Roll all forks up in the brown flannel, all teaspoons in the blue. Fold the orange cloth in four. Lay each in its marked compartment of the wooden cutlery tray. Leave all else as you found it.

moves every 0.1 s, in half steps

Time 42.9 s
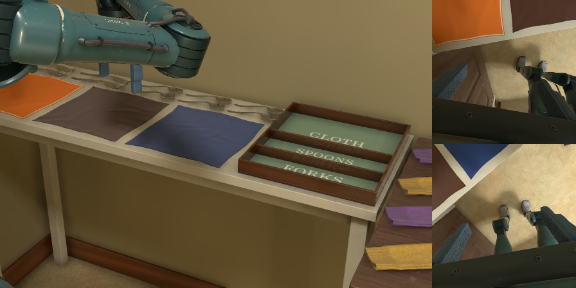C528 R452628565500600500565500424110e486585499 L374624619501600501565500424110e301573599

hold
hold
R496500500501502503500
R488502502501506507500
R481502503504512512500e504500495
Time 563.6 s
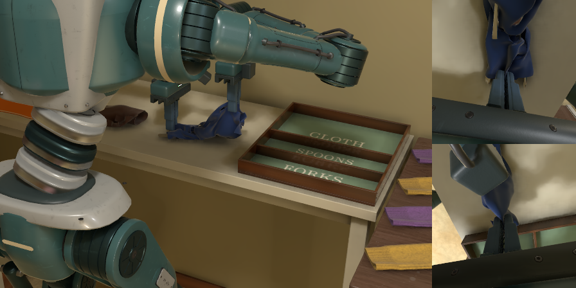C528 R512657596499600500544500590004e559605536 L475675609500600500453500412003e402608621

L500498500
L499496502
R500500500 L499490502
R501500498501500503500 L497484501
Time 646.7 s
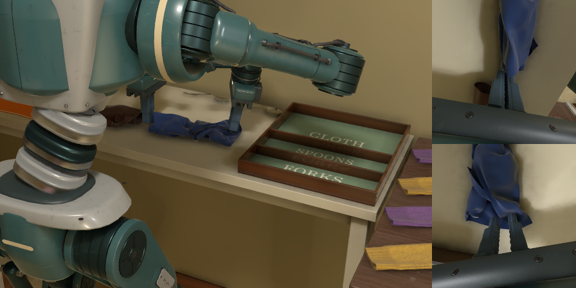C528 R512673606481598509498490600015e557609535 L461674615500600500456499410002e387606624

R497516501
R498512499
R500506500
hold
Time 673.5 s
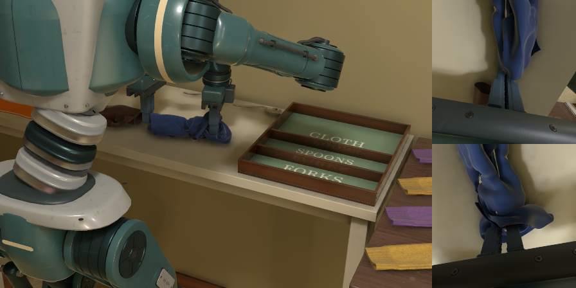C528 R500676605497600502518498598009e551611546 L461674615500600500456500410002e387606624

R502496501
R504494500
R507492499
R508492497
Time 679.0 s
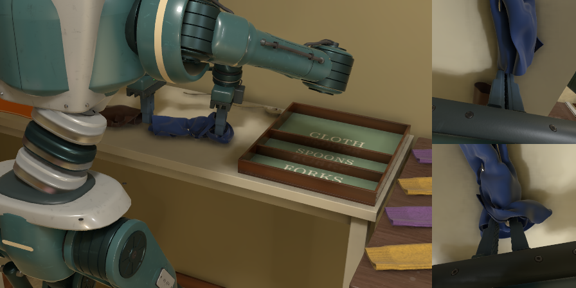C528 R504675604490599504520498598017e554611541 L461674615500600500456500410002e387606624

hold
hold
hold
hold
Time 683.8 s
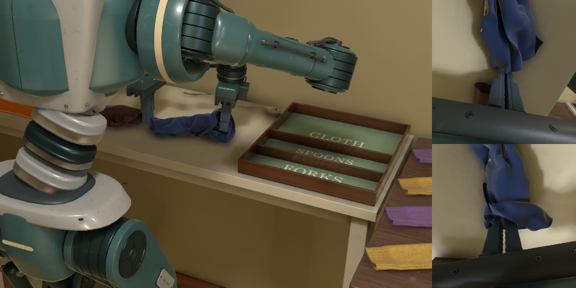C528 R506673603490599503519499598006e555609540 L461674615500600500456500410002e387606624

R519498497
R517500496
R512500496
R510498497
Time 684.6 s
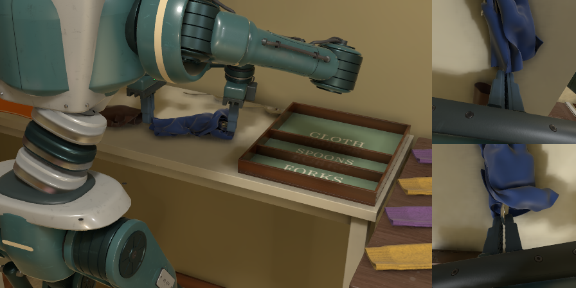C528 R511672602490599503519499598006e557608537 L461674615500600500456500410002e387606624

hold
hold
hold
hold
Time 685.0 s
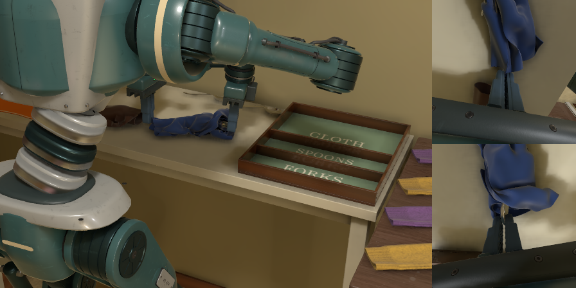C528 R511672602490599503519499598006e557608537 L461674615500600500456500410002e387606624

hold
hold
hold
hold
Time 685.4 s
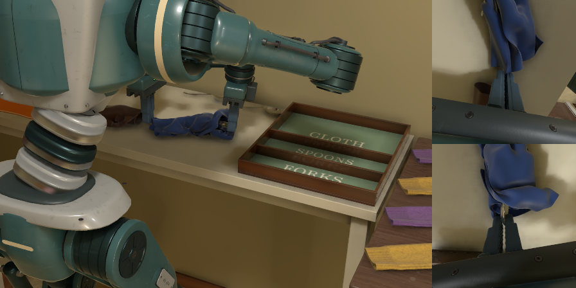C528 R511672602490599503519499598006e557608537 L461674615500600500456500410002e387606624

hold
hold
hold
hold
hold
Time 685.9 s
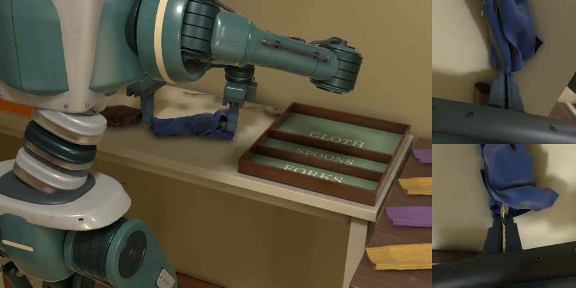C528 R511672602490599503519499598006e557608537 L461674615500600500456500410002e387606624

hold
hold
hold
hold
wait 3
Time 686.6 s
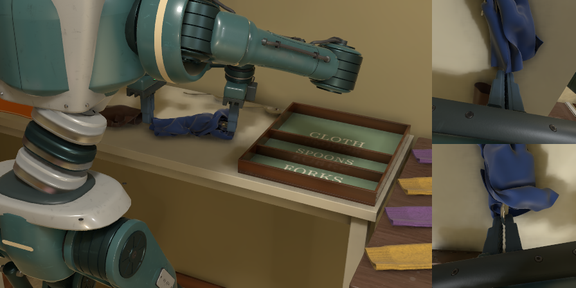C528 R511672602490599503519499598006e557608537 L461674615500600500456500410002e387606624

hold
hold
hold
hold
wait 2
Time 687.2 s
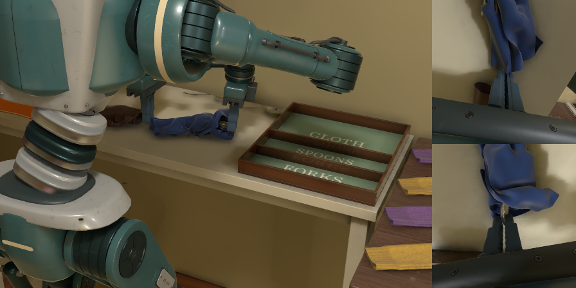C528 R511672602490599503519499598006e557608537 L461674615500600500456500410002e387606624

R504498500502502501492
R507498499
R510498497
R516496498e506488496
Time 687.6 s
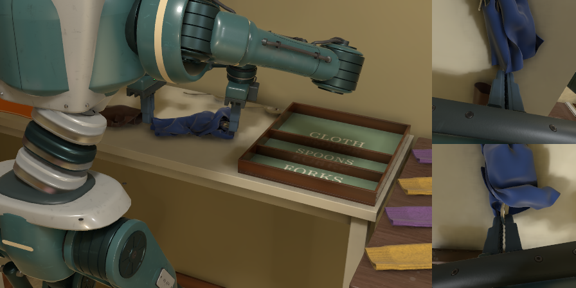C528 R512672602489599504519498598006e557608536 L461674615500600500456500410002e387606624

R520496498
R520496498
R519496495
R519494495
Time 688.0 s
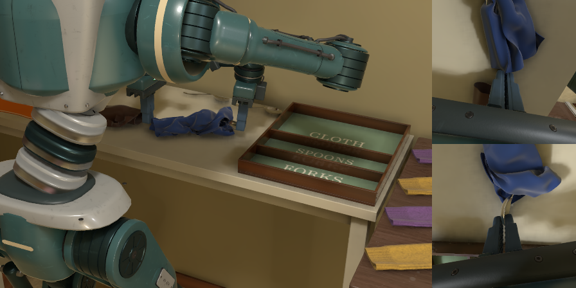C528 R516671601489599504520498598005e559606534 L460674615500600499456499410002e387606624

R519494497
R516496498
R512498498
R509498499
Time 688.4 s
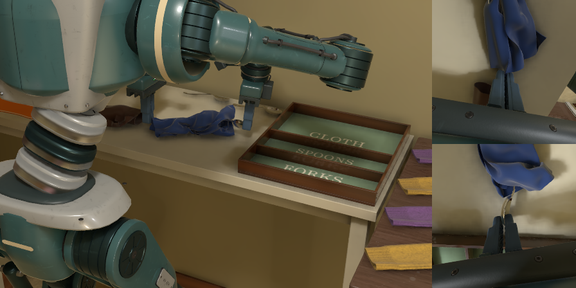C528 R520670600489599504520498598005e560605532 L461674615500600500456500410002e387606624

hold
hold
hold
hold
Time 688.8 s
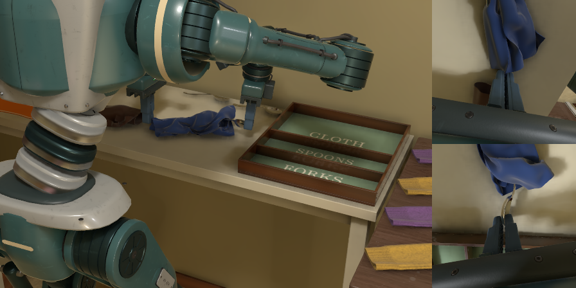C528 R521670601489599504520498598005e560605532 L461674615500600500456499410002e387606624

R503496499
R505490498
R508484497
R512480496498500499500
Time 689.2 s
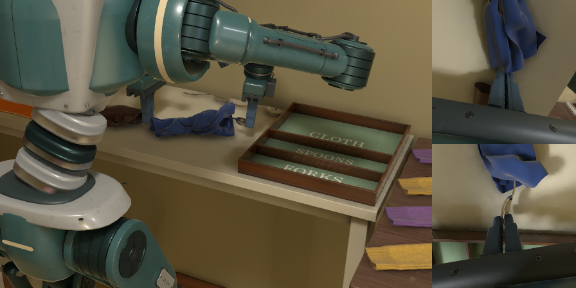C528 R522668600489599504520498598005e561604531 L461674615500600499456500410002e387606624

R515480495
R516484493
R520488493
R525492493
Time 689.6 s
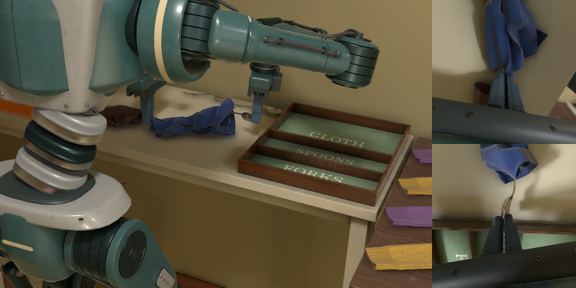C528 R526664599490599504520498598005e562602529 L461674615500600499456500410002e387606624

R530494491
R535494488
R535494488
R531496489
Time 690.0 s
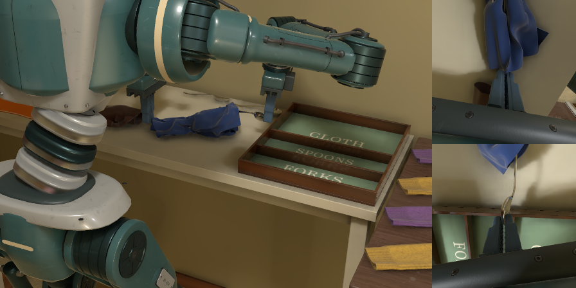C528 R533663597490599504520498598005e564600524 L461674615500600499456500410002e387606624

R523498492
R515498495
R508498497
hold
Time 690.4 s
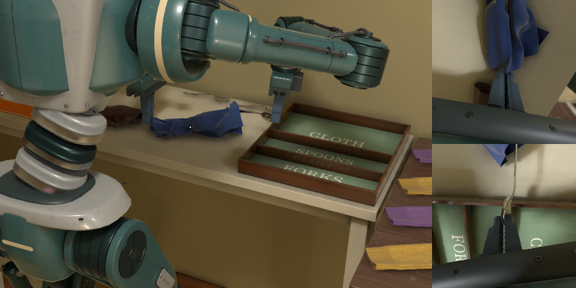C528 R536663595490599504520498598005e564599522 L461674615500600500456500410002e387606624

R500500500
hold
hold
hold
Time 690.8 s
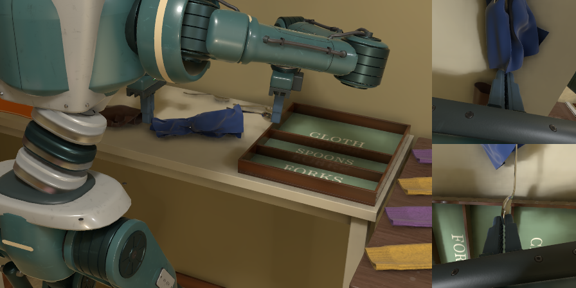C528 R536663595490599504520498598005e564599522 L461674615500600500456500410002e387606624

hold
R505500498
R512500496
R521500491
R526500489
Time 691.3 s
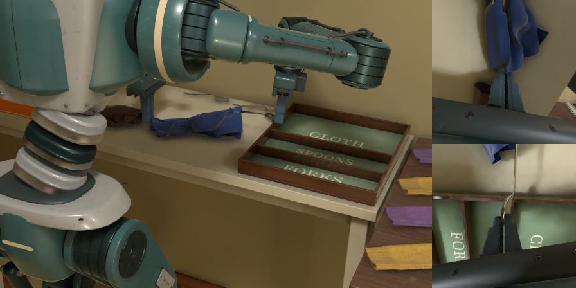C528 R539663594490599504520498598005e565599520 L461674615500600499456500410002e387606624

R531498487
R535498488
R532500489
R527500492
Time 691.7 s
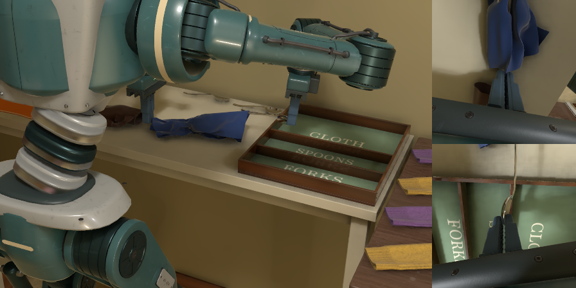C528 R545663592490599504520498598005e566598516 L461674615500600500456500410002e387606624

R524498499
R521498506
R521496517
R522496524
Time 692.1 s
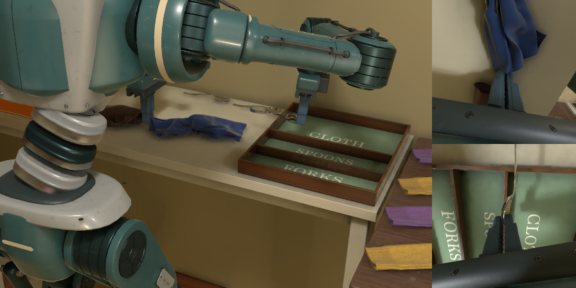C528 R551662593490599504520498598005e566597517 L460674615500600500456500410002e387606624

R519496532503500499500
R512498539505500498500
R503500551509502495500e494500536
R497500561511504494500
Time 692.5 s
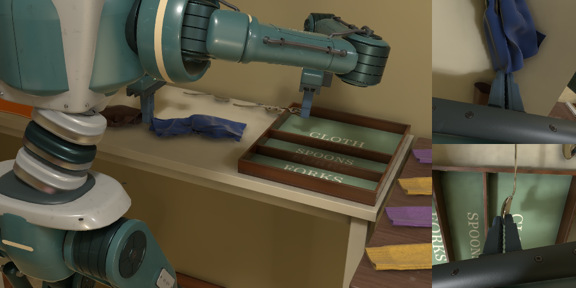C528 R554662602491599507520495598005e564598523 L461674615500600500456500410002e387606624

R492500566516504493500
R489500563516502492500
R489498547514502493500
R492498531510502496500
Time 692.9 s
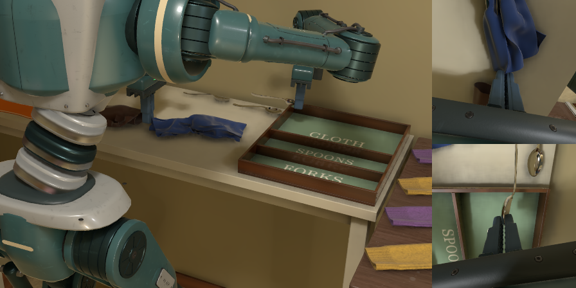C528 R552662615497598518522483596005e562600531 L461674615500600500456499410002e387606624

R496500516
hold
hold
hold
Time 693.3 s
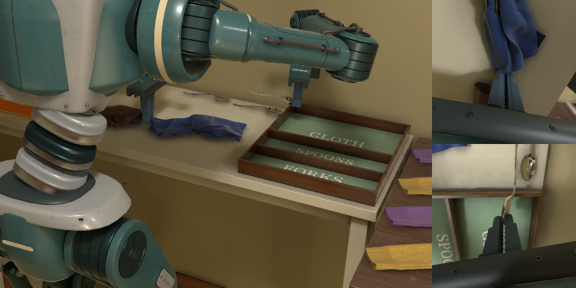C528 R551662617498598520522481596005e562600531 L461674615500600500456500410002e387606624

R489500506
R476502516
R458502528
R442502537
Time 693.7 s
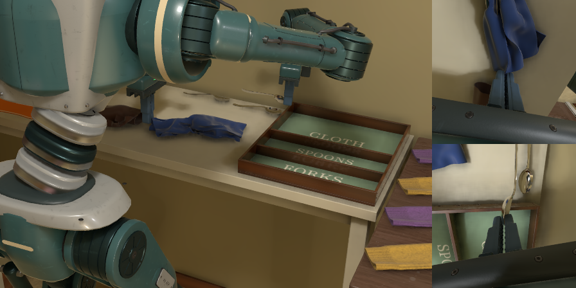C528 R544662621497598520522481596005e560601535 L461674615500600500456500410002e387606624

R431504543
R430506545503500499500
R429506547503500497500e467508554
R429508547504500495500e465504555
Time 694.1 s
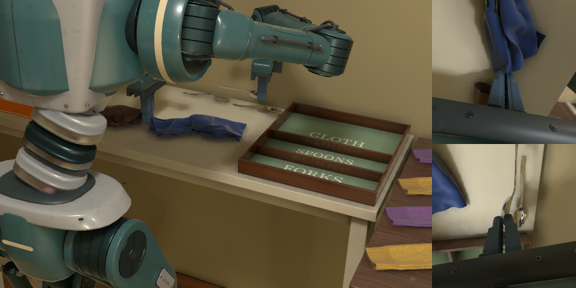C528 R528663631499598521522480595005e554603547 L461674615500600500456500410002e387606624

R424512553509502489500e457508558
R420516558515502480500e446514562
R420518558519502475500e442516558
R427520552519502475500e439514555
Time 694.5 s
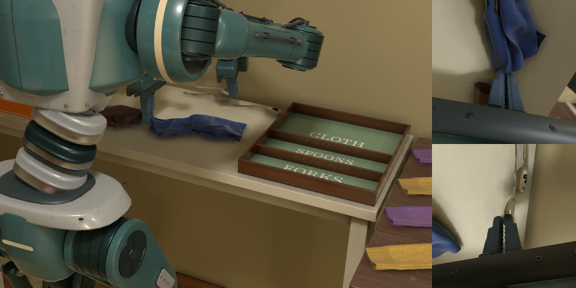C528 R511667643514594531519467592005e542606560 L460674615500600500456500410002e387606624

R448520537514502482500
R469518524511502489500
R485518509
R496518500501500498500
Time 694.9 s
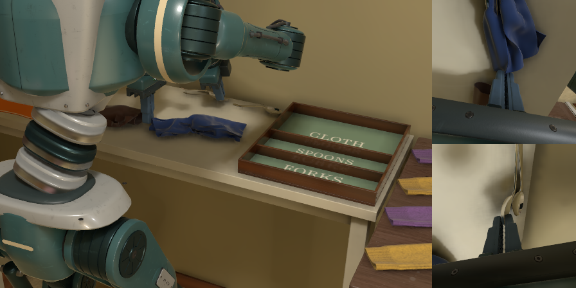C528 R505672647521591537518460590005e534609565 L461674615500600500456500410002e387606624

R500518500
R500516500
R500512500
R500508500
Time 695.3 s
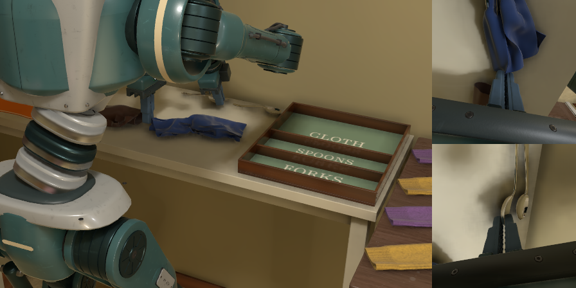C528 R505675648521591536518460590005e533610565 L461674615500600500456499410002e387606624

hold
R501502498
hold
hold
R500502500500500500510
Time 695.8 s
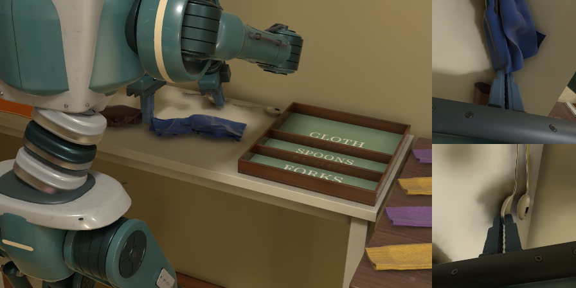C528 R505675647521591537518460590005e533610565 L461674615500600500456500410002e387606624

R500500500500500500504
hold
hold
R500498500500500500510
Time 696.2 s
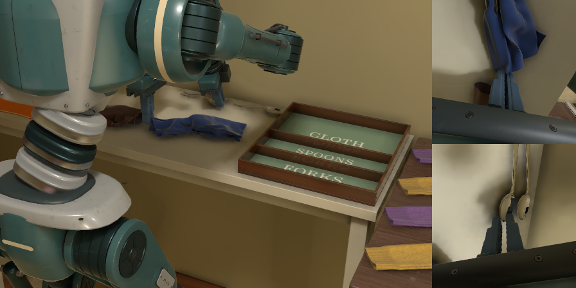C528 R505675647521591537518460590008e533610565 L461674615500600500456500410002e387606624

hold
R501496498500500500516
R499496497
R497494497
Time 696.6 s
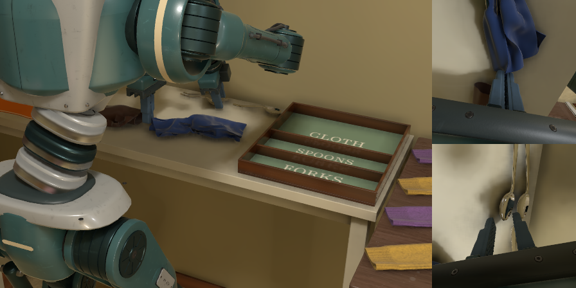C528 R505674647521591537518460590028e534610565 L461674615500600500456500410002e387606624

R497488492
R499480487
R501474483
R499472482
